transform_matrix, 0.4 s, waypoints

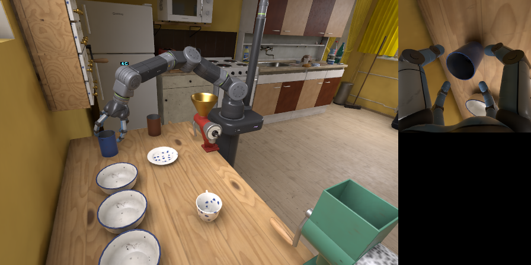R 121 -706 111, -9 -40 -91, 82 49 -29, 103, tips 0 -60 147, 59 0 147, 0 59 147, -59 0 147. Camera 932 -685 532, -78 39 -49, 43 90 5
matrix: -0.563 0.822 -0.086 0.121 0.774 0.488 -0.404 -0.706 -0.290 -0.294 -0.911 0.111; gripper: 0.103; thumb: 0.000 -0.060 0.147; index: 0.059 0.000 0.147; middle: 0.000 0.059 0.147; ring: -0.059 0.000 0.147

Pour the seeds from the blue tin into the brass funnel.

matrix: -0.564 0.821 -0.085 0.119 0.772 0.489 -0.406 -0.720 -0.291 -0.295 -0.910 0.065; gripper: 0.110; thumb: 0.000 -0.062 0.147; index: 0.063 0.000 0.147; middle: 0.000 0.063 0.147; ring: -0.063 0.000 0.147
